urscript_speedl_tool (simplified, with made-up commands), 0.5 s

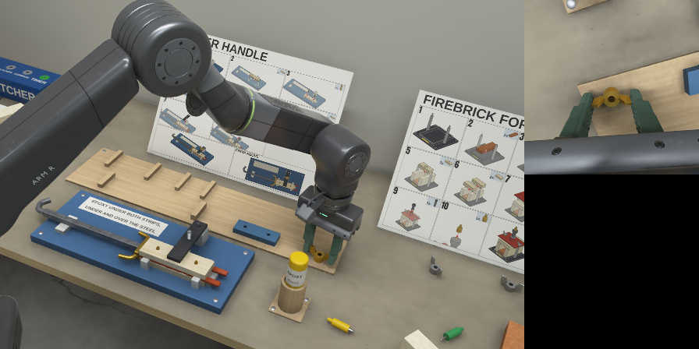R 184 744 788, 0 100 0, -84 0 55, 43. Base. Camera 772, 6 59 81, 100 -10 0

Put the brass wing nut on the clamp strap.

speedl(in_tool([0.017, 0.022, -0.057, -0.01, -0.01, -0.10]), a=5)
rq_move(180)
set_base([0.000, 0.000, 0.000])
